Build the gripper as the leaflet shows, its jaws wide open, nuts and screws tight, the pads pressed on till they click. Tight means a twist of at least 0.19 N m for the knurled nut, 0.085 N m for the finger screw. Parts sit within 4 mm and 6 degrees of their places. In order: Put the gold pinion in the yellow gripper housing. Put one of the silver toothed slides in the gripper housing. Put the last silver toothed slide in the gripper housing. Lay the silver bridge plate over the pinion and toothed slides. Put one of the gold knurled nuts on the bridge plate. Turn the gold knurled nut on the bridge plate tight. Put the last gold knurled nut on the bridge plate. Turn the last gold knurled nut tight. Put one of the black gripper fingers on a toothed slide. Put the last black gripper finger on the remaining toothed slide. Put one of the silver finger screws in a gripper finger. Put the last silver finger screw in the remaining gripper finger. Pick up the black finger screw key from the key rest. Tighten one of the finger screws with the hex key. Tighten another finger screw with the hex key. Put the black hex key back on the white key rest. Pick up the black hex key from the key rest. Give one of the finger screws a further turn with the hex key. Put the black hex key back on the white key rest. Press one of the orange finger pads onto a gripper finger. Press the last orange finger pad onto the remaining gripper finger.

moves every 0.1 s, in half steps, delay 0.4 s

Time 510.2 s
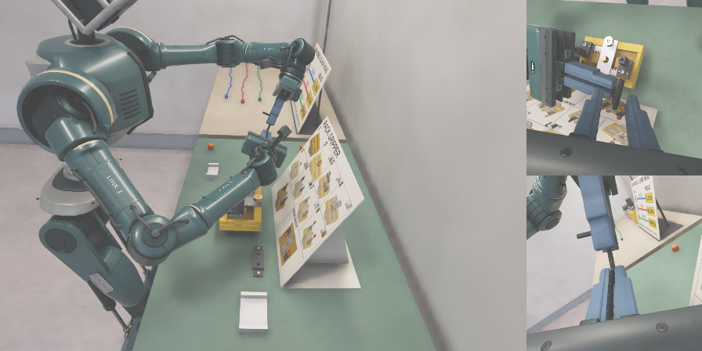C532 R506622498507506600593536492004e450629392 L507614502463582456491545589026e472585574

L504472526510488506500
R500500496498500504500 L498480528514478508500
R498502488494500510500 L490488528518472508500
R498504476488502516500 L486496528518470510517
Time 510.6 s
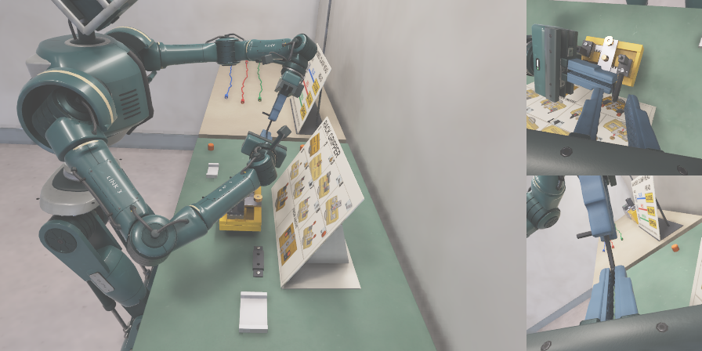C532 R506622498507506600593536492004e450629392 L509610504463582456491544589026e472583574

R498506466484504524500 L484500528518470510500e486482528
R496508460482504528500 L484502528520470508500e486482528
R496508458480504528500 L482502528520470508500
R496508458480506530500 L482504526518470508500
